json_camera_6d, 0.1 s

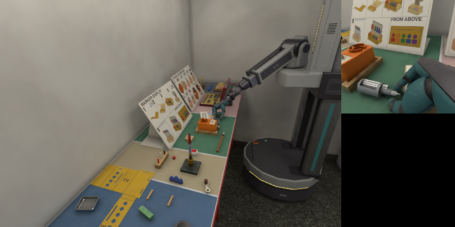R 319 28 1252, -11 96 -26, -96 -4 26, 3, tips 15 32 122, 16 64 122, 7 36 87, -9 32 79, -18 33 70. Base. Camera 1413, -9 -90 -43
{"arm": {"position": [0.319, 0.028, 1.252], "rotation": [-0.244, -0.275, -0.930, -0.964, -0.035, 0.264], "gripper": 0.003, "thumb": [0.015, 0.032, 0.122], "index": [0.016, 0.064, 0.122], "middle": [0.007, 0.036, 0.087], "ring": [-0.009, 0.032, 0.079], "little": [-0.018, 0.033, 0.070]}, "base": [0.000, 0.000, 0.000]}

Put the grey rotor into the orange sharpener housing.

{"arm": {"position": [0.317, 0.029, 1.251], "rotation": [-0.245, -0.275, -0.930, -0.964, -0.035, 0.264], "gripper": 0.000, "thumb": [0.015, 0.036, 0.122], "index": [0.017, 0.059, 0.121], "middle": [0.007, 0.036, 0.087], "ring": [-0.009, 0.031, 0.077], "little": [-0.018, 0.033, 0.070]}, "base": [0.000, 0.000, 0.000]}
